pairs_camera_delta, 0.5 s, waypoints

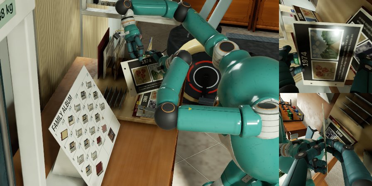R -1 -145 1918, 29 96 -6, -41 18 89, 0, tips 0 -9 145, 12 6 146, -12 7 146. L 65 -87 1932, -42 18 89, 28 96 -6, 126, tips 0 92 135, 12 -90 136, -12 -90 136. Base. Camera 1104, 5 -85 -53

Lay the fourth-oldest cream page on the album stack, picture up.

R: position x=+0 y=+0 z=+0 rotation rx=+0.0 ry=+0.0 rz=-0.1 grip=+1 thumb thumb_x=+0 thumb_y=+21 thumb_z=-11 index index_x=+0 index_y=-17 index_z=-8 middle middle_x=+0 middle_y=-16 middle_z=-8 | L: position x=-5 y=+2 z=+11 rotation rx=+0.4 ry=+0.6 rz=+0.2 thumb thumb_x=+0 thumb_y=-6 thumb_z=+4 index index_x=+0 index_y=+4 index_z=+3 middle middle_x=+0 middle_y=+4 middle_z=+3 | base forward=+0 left=+0 turn_left=+0.0
